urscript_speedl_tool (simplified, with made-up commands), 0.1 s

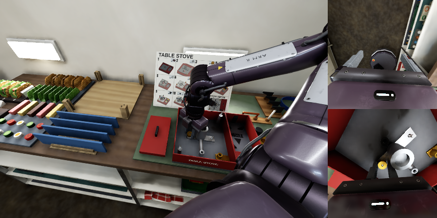R 118 490 363, 0 100 -1, 62 -1 -79, 27. L -539 376 -102, 0 100 0, 16 0 99, 110. Base. Head -36 43. Camera 538, 0 68 73, 100 0 0

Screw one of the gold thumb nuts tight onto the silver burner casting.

right: speedl(in_tool([-0.001, 0.004, -0.001, 0.01, 0.04, 1.81]), a=5)
right: rq_move(208)
left: speedl(in_tool([0.000, 0.000, 0.000, 0.00, 0.00, 0.00]), a=5)
left: rq_move(0)
set_base([0.000, 0.000, 0.00])
set_head([0.00, 0.00])
